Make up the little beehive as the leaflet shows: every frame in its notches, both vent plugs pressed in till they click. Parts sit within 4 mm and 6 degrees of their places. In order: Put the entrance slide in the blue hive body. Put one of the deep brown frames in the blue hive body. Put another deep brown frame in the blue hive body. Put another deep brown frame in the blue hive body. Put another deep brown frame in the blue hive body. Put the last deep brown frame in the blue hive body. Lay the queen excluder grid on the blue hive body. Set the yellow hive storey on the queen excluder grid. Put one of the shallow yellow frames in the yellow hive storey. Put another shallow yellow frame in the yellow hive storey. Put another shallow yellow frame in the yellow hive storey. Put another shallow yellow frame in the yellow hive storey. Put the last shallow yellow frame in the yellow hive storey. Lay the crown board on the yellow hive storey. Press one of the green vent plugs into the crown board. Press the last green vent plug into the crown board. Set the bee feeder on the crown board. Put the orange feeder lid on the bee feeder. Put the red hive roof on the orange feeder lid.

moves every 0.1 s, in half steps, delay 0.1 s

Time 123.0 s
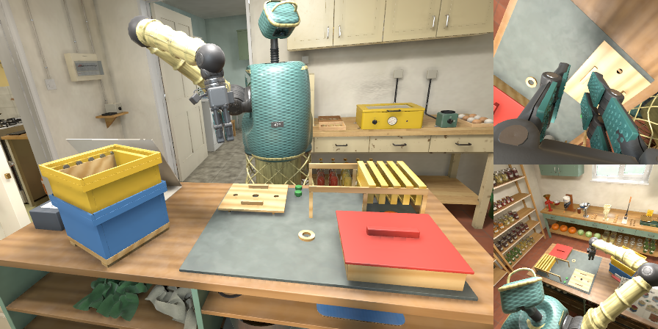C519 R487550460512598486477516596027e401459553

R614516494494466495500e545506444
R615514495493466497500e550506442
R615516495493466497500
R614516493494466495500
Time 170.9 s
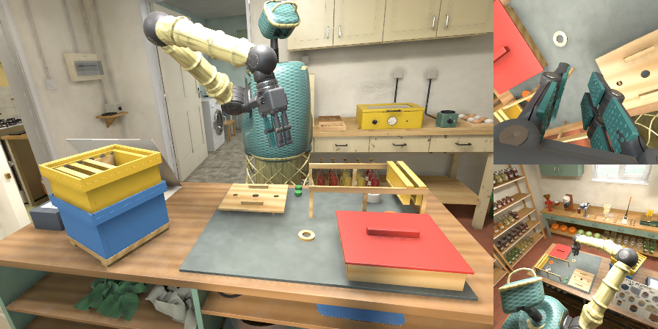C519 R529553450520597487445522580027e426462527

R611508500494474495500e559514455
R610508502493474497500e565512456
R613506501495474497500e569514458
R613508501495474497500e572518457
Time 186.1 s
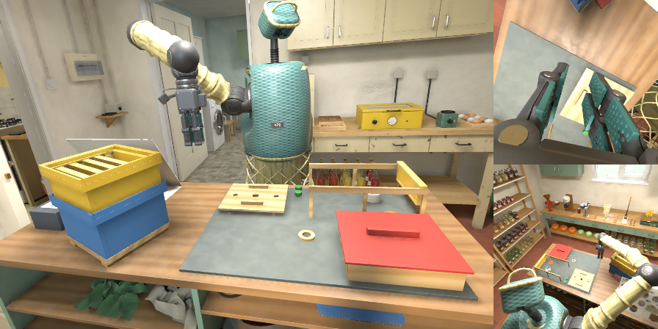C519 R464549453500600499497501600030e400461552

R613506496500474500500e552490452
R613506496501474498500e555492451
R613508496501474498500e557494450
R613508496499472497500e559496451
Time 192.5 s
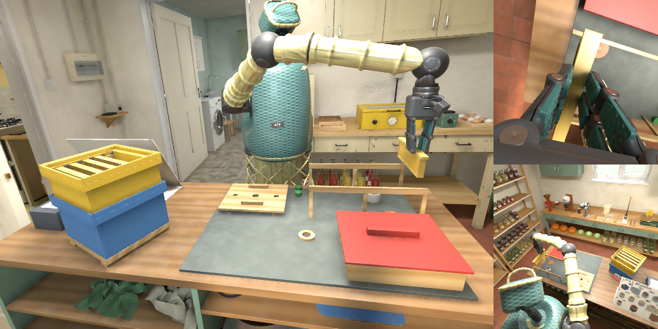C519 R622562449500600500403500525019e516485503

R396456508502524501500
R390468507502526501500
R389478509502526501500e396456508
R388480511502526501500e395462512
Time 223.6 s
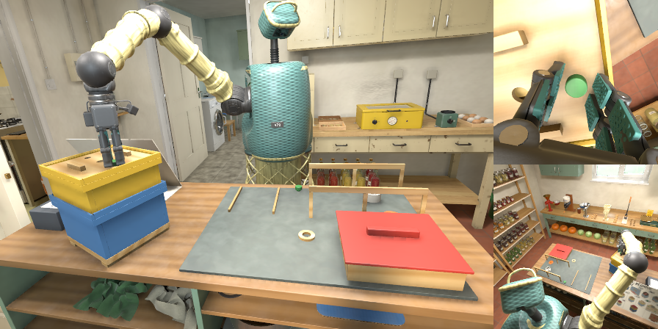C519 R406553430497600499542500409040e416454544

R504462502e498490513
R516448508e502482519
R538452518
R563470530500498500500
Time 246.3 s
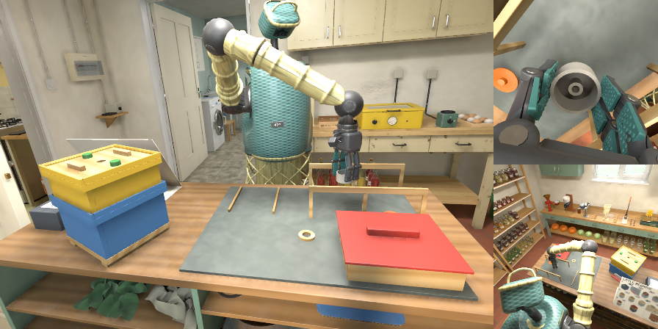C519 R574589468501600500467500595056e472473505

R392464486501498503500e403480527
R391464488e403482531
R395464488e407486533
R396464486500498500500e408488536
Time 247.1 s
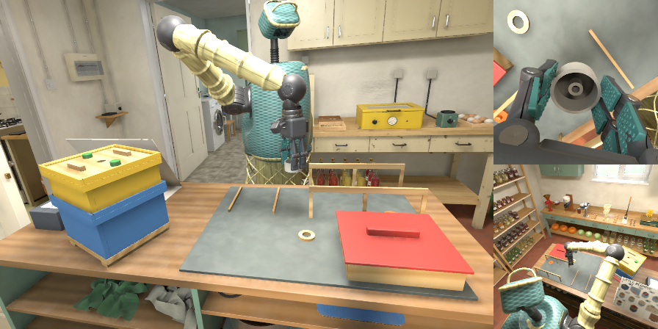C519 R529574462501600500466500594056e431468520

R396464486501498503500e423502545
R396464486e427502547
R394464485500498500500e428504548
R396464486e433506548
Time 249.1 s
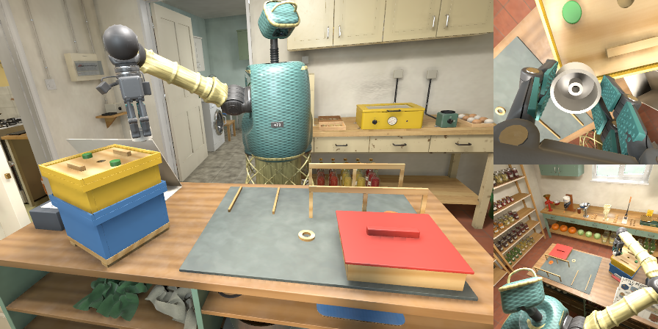C519 R416535445501600500459500591056e380481561

R394486485
R406502488
R420520491
R452540493501498503500e488526497
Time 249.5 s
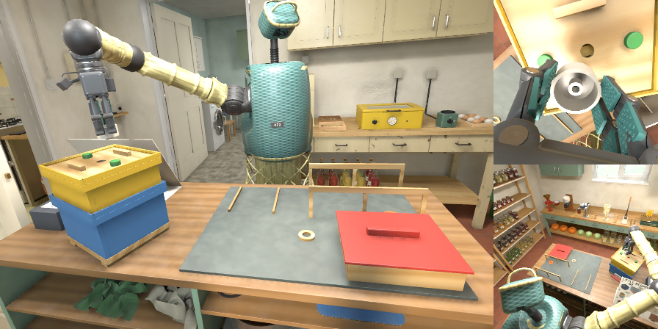C519 R394534443501600500458501591056e377484562

R478554496
R495550497
R500536500
R504516502
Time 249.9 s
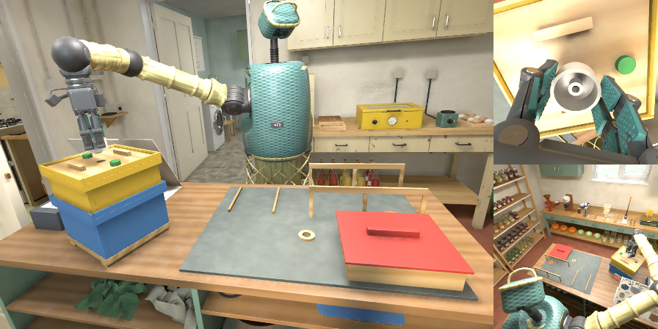C519 R389544441500600501458500591056e375488561

hold
hold
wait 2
R504498500
hold
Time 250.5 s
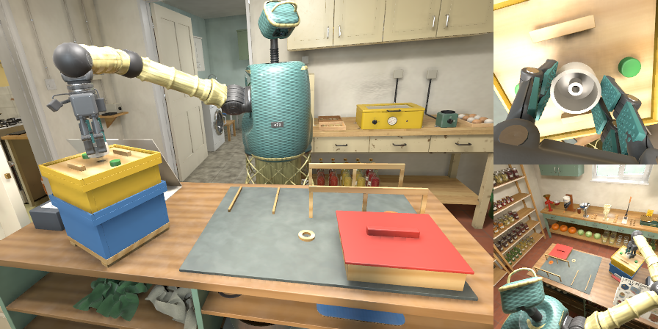C519 R389546442500600500458500591056e375488561

R504498500
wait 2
R502498501
R502502501
R501508503497500501500
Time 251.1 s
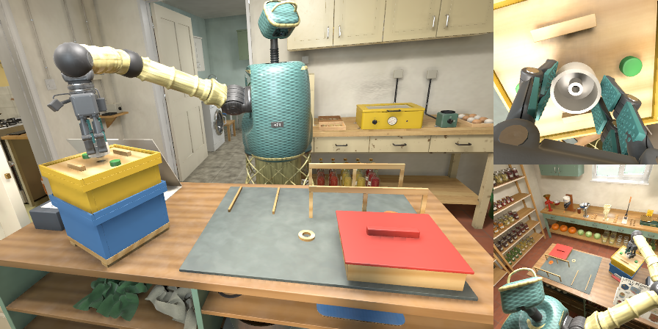C519 R389546442500600500458500591056e375488561

R501514503
R501516503
R500514500
R501514498
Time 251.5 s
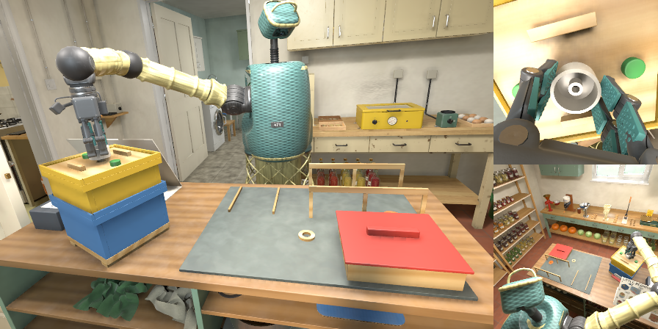C519 R389549442500600499458501591056e374489562

R502510501500500500515
R502504501
hold
hold
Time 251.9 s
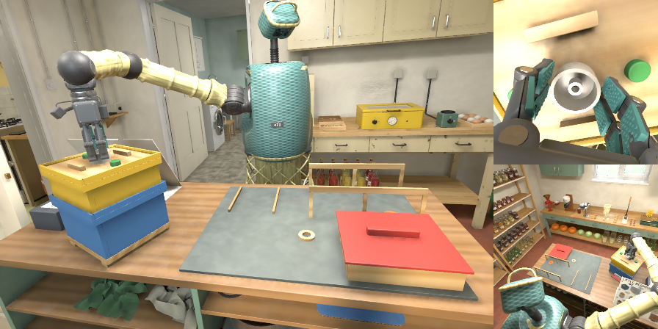C519 R389551442500600499458501591071e374490562

hold
R502500501
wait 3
R502472501
R504448500
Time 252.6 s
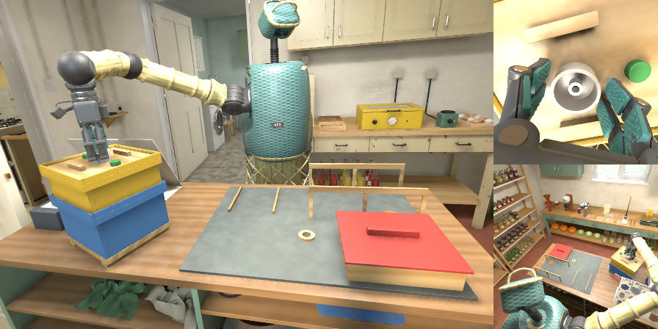C519 R389550442500600499458501591071e375489562

R517436501497498501500e508482502
R534444503497496501500e508482502
R564462502496490503500e510482498
R590482501494486504460
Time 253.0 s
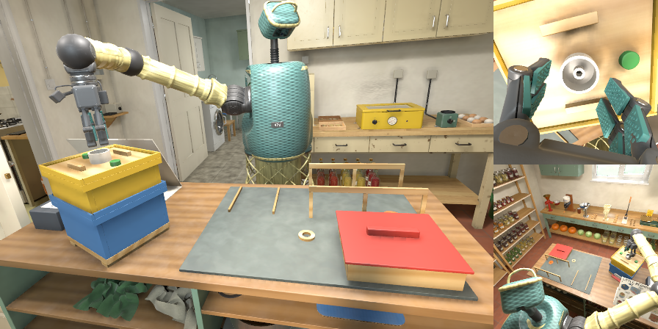C519 R394538442500600498456502590071e377485562

R607500503493484505460
R611508504491484505460e512484493
R612516503491482505466e512488488
R609520503491482505500e514490485
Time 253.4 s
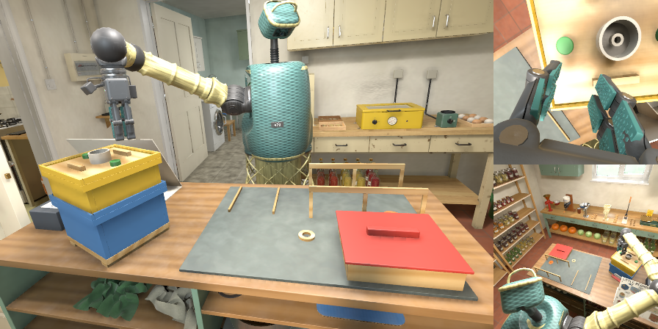C519 R416539443496600492445505583030e379481561

R610522502491484505500e521486479
R612522503492484503500e525484475
R612520503492482503500e527484471
R612522503492482503500e530482470
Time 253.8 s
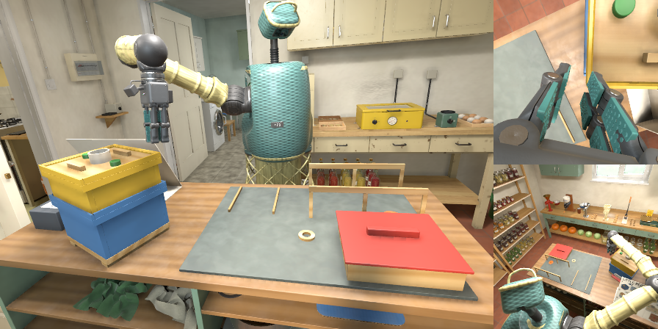C519 R440543443494599485435507576026e385477556

R611522504492482503500e534482465
R611522504491482505500e537482464
R609520503491484505500e540482462
R609522503492484503500e546482460
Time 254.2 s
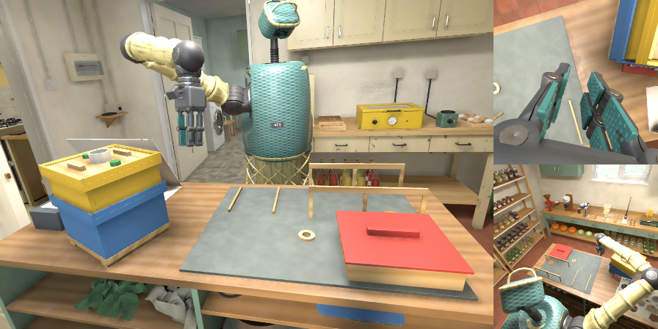C519 R463548444492597478425509566026e393473548

R609522503492482503500e548482459
R609522503492482503500e554482457
R609520503492482503500e559482455
R611520504491482505500e562484454
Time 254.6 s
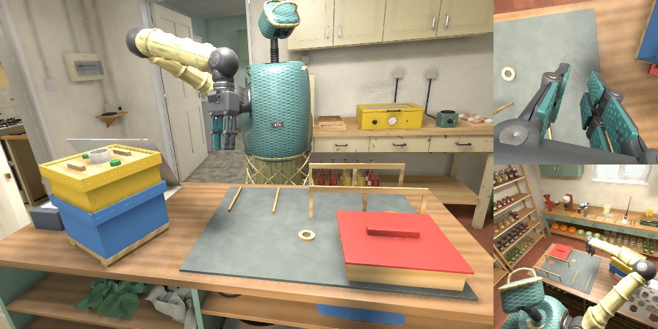C519 R487553445493596472417510555026e405469538

R611520504491484505500e566486454
R611522504492484503500e571488454
R611522504492482503500e573488455
R609522503491482505500e576490457
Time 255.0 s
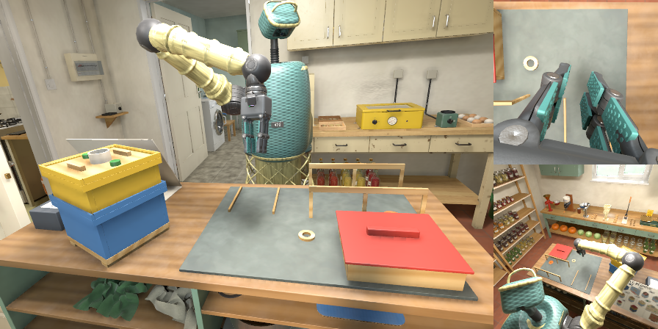C519 R510558446493593465411510544026e421465528

R608522505491482505500e580492458
R611520504492482503500e582494459
R611520504492482503500e585494461
R609522503491484505500e586498464
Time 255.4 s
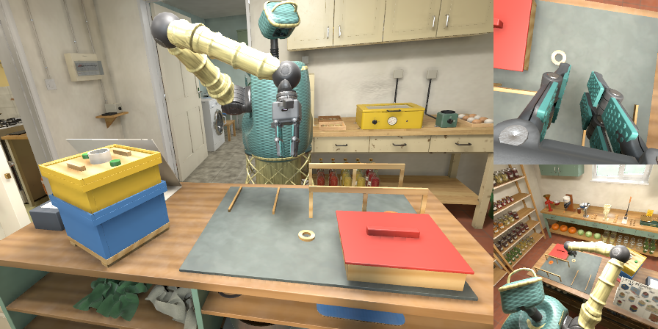C519 R534562447495591459405509531026e439464519

R609522503491484505500e590502465
R609520503492482503500e590504470
R609520503492482503500e588506473
R608522505491482505500e593510473
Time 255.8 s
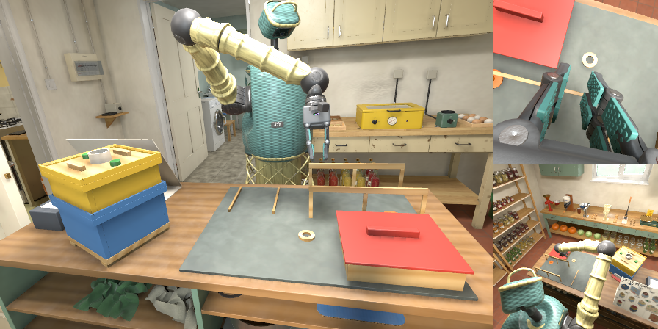C519 R557567448498588453402507519026e459465513

R609520503491482505500e594510476
R609520503491482505500e594512480
R609522503489482504500e595518483
R607528503490482502500e594522485
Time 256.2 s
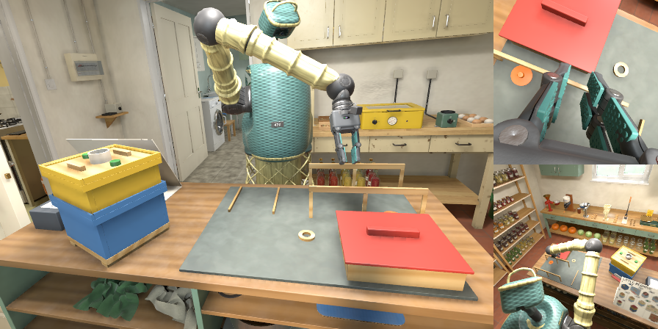C519 R581572450501585448400504505026e480468508

R604532501492484503500e593526487
R597536502492484503500e589530489
R579542502492488503500e573532491
R557544501495490502500
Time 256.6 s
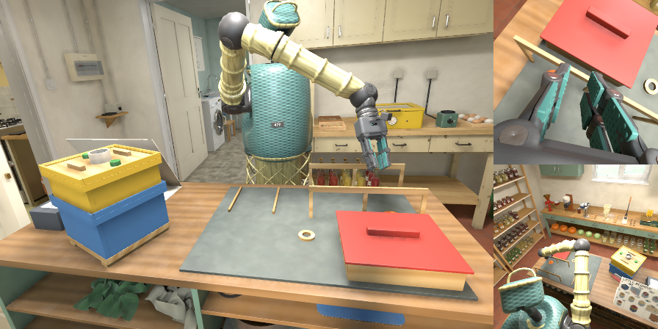C519 R603580450505582444400501494026e499474506

R531540499496494500500
R514532498
R503518499
R500504500
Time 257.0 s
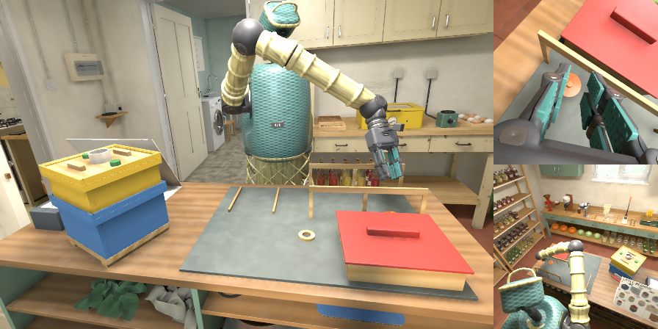C519 R609588450506581442400501490026e505478505

hold
hold
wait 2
R497500501
hold
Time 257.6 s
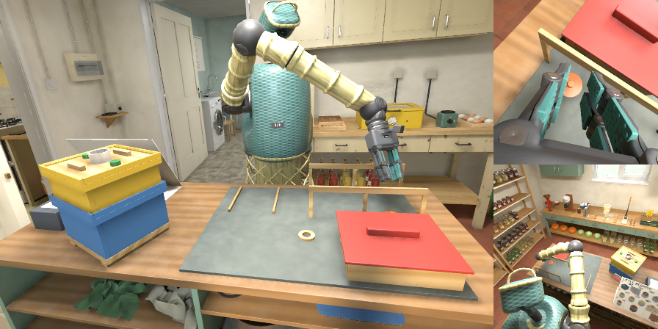C519 R609588450506581442400501490026e505478505

R498500499
hold
hold
hold
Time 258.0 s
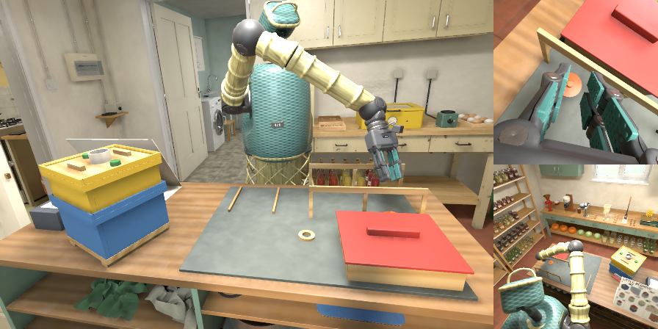C519 R609588450506581442400501490026e505478505

R499520502500498500500e500514491
R501540503e504524487
R501556503e511532485
R500560500e515532487
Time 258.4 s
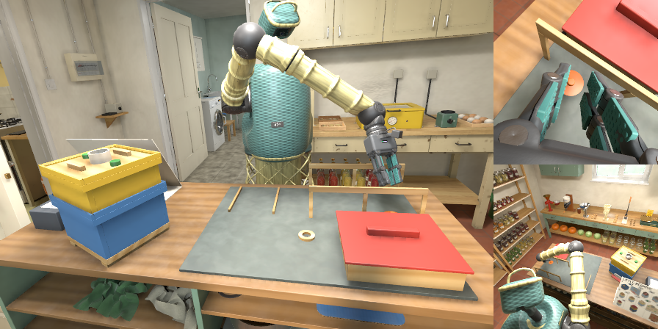C519 R609595451507581442401501489026e506482502

R501552494e513532486
R502542486
R501532480
R501524479
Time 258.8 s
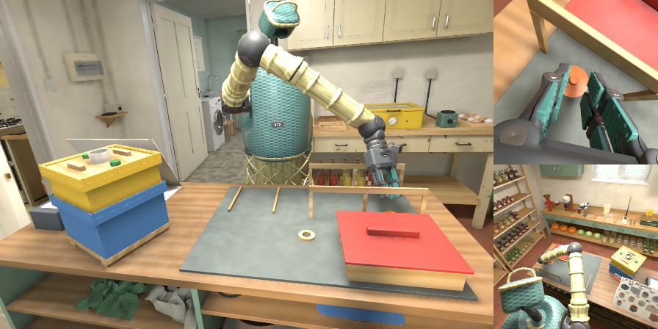C519 R609605448507581442401501490026e509488500

R502520481
R501520480
R501518479
R502520481e500524491
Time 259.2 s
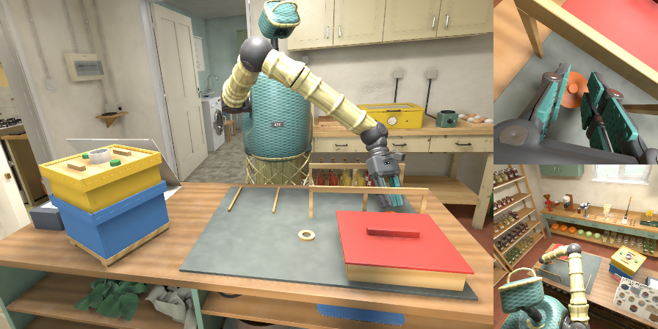C519 R609609443507581442401501490026e510492499

R501518483
R501516485
R503508490
hold
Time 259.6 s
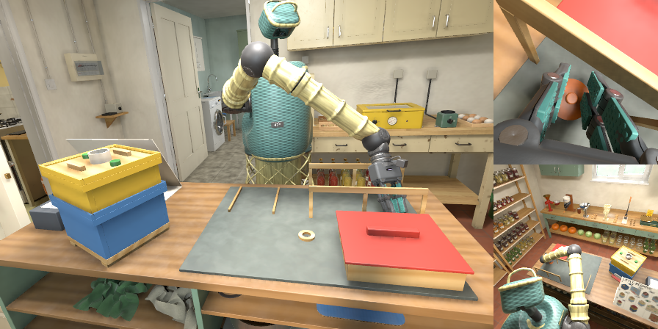C519 R610612440507581442401501490026e510496497

hold
R497500501502500501482
hold
R500500500500500500500
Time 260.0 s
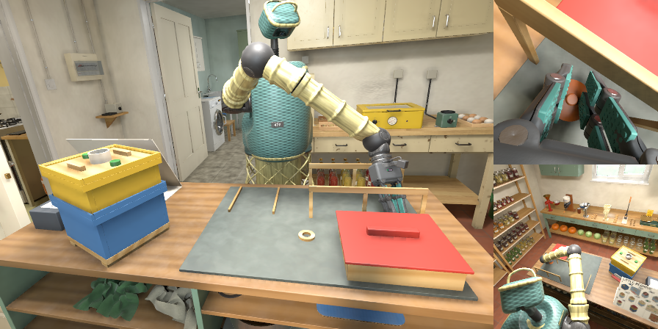C519 R610612440507582442401501490015e510496497

hold
hold
hold
R498486513
R499472526
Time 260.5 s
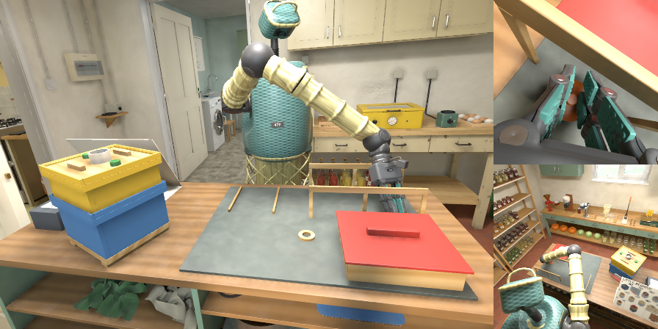C519 R610612440507581442401501490015e510495498

R496456540e488462512
R496446549e483454516
R495432538e480450519
R492420521e477448520
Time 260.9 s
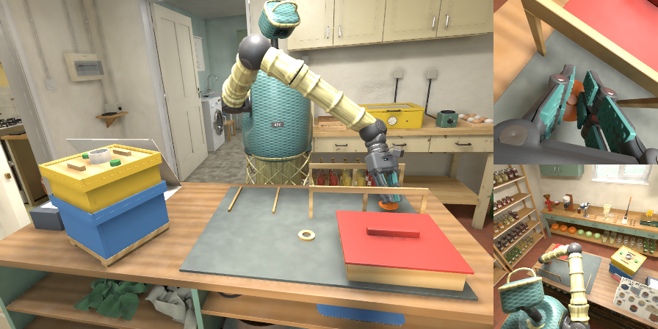C519 R609603449507581442401501489015e507485501

R474416508502506501500e464446520
R451418501500514500500e452444521
R424428497500520500500e443448522
R409440496500524500500e437450521
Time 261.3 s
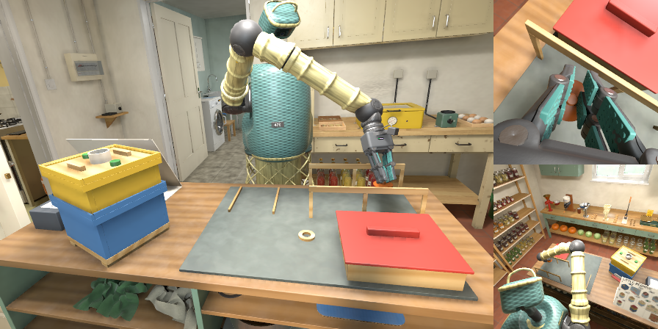C519 R601585451503581441400501496015e497473506

R400452496502526501500e435456520
R395460496502528501500e437460521
R393466496502528501500e436466523
R389470496502528501500e436470523
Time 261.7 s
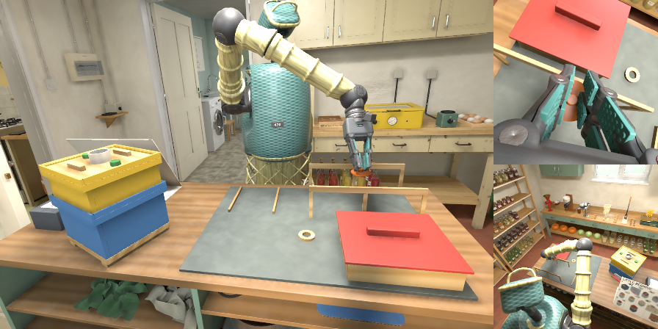C519 R580575450493581442401501514015e483465510

R389472496499530502500e436472523
R389472496499530502500e438474523
R389472496501530503500e437476525
R391474497502530501500e439478526
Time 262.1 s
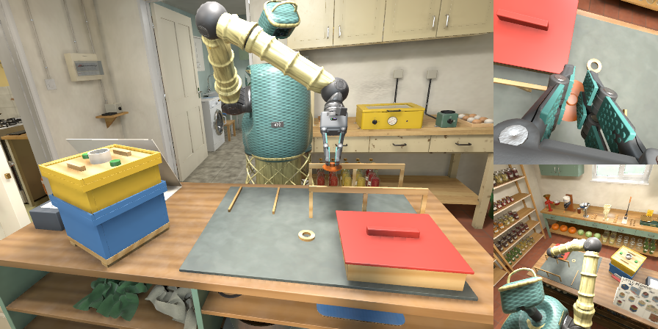C519 R557569449481581445406501534015e469459515

R390474494500528500500e439480526
R390474494499528502500e439482526
R389472496501530503500e440484529
R391474497502530501500e441486530
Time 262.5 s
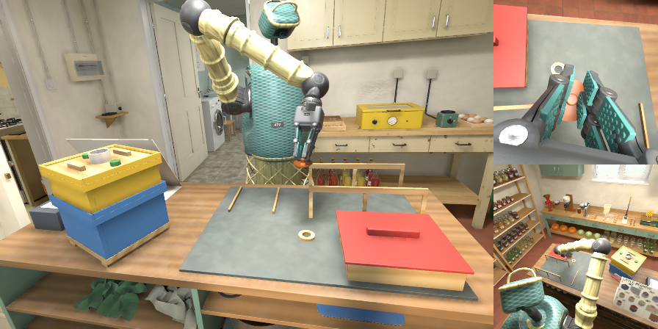C519 R534564448470581450415501552015e455455521

R391474497500530500500e441488531
R389472496499528502500e442490532
R389472496501528503500e443492531
R392474495501530503500e445492531
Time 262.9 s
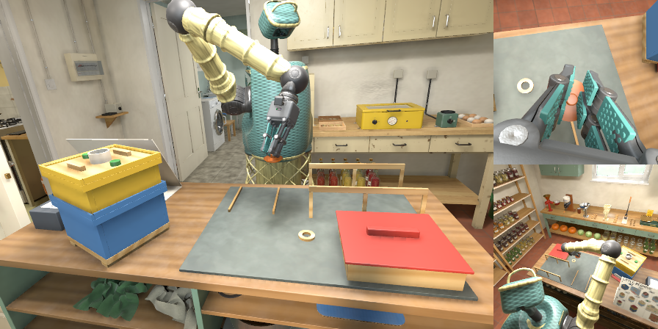C519 R510558447460581457428501569015e442453528

R392474495500530500500e447494532
R389474496500530500500e449496533
R391472497499528502500e451498532
R393474497501528503500e452500530
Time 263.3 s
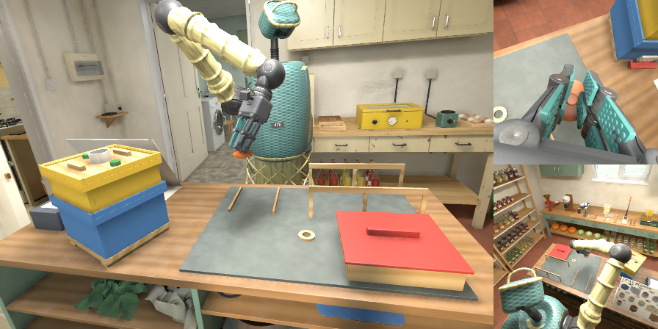C519 R487552446453582467444501583015e430452535

R393474497501528503500e455502529
R393472496499528502500e458502528
R391472497499528502500e459502529
R391472497500530500500e461504526
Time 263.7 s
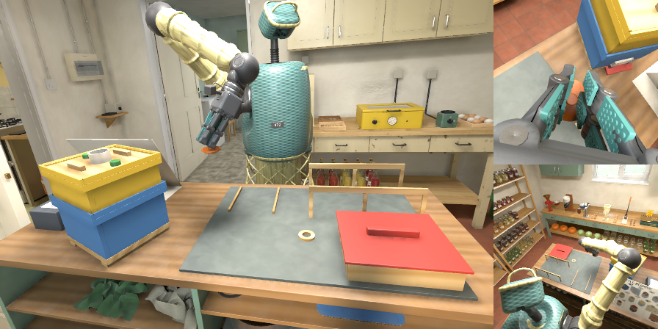C519 R464547445446581477462501592015e420453542

R393474496500528500500e464506525
R393474496501528503500e467508522
R393472497501528503500e471508519
R393472497499528502500e471508519
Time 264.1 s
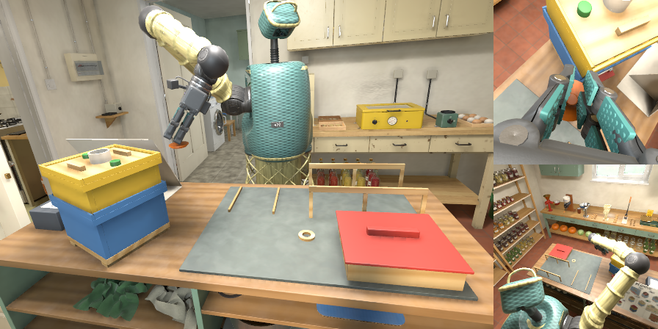C519 R441541444443581489482500598015e412454547

R393472497499528502500e473510516
R395474496499528502500e476510513
R394476498499528502500e478510509
R394476498499528502500e479514508
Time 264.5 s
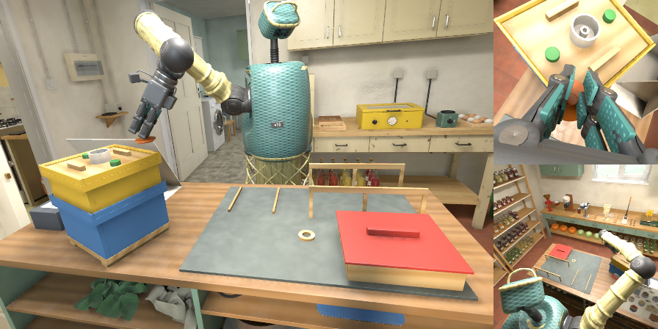C519 R417536443442582501503500600015e406457550

R394482498499526502500e481516502
R399490498501526503500e484518497
R414506499501522503500e484520492
R434518499499518502500e487522489
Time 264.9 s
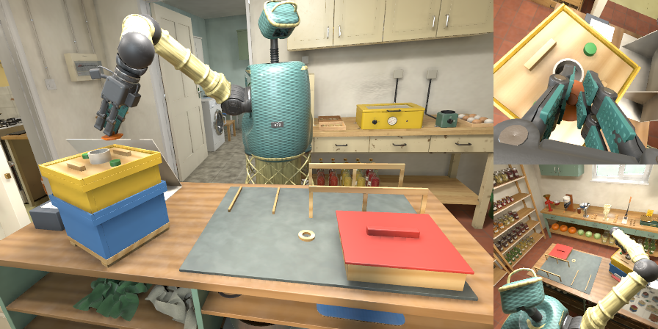C519 R395533442443581513522500597015e402461550

R461526499499510502500
R485524499500504500500
R497514501
R502504501
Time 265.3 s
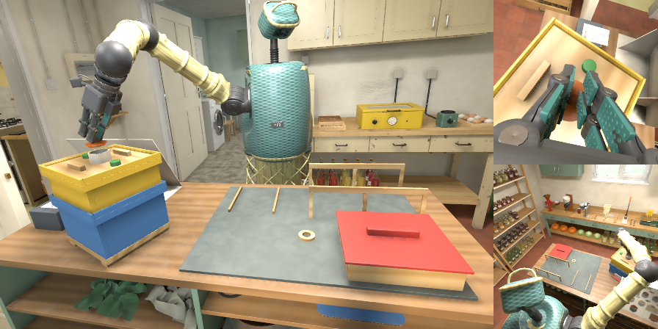C519 R387538442444581517529500596015e401464549

hold
hold
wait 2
R504498502
hold
